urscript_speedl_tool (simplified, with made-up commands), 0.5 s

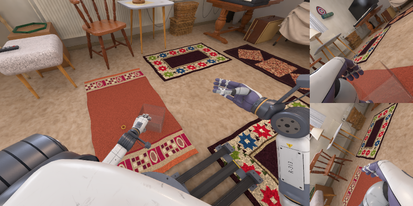R 242 296 335, -88 9 47, 47 31 83, 96, tips 15 -12 123, 21 106 124, 4 106 125, -13 107 122, -28 104 102. L -52 677 379, 19 87 44, -34 48 -81, 61, tips 15 -9 124, 21 -85 126, 4 -84 126, -12 -85 121, -27 -87 109. Head 22 50. Camera 924, 0 77 64, 100 0 0

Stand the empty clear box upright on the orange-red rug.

right: speedl(in_tool([0.000, 0.000, 0.000, 0.00, 0.00, 0.00]), a=5)
right: rq_move(0)
right: set_thumb([0.000, 0.000, 0.000])
right: set_index([0.000, 0.000, 0.000])
right: set_middle([0.000, 0.000, 0.000])
right: set_ring([0.000, 0.000, 0.000])
right: set_little([0.000, 0.000, 0.000])
left: speedl(in_tool([0.002, 0.003, -0.008, 0.01, 0.00, 0.00]), a=5)
left: rq_move(94)
left: set_thumb([0.000, 0.000, 0.000])
left: set_index([0.000, 0.000, 0.000])
left: set_middle([0.000, 0.000, 0.000])
left: set_ring([0.000, 0.000, 0.000])
left: set_little([0.000, 0.000, 0.000])
set_head([0.00, 0.00])
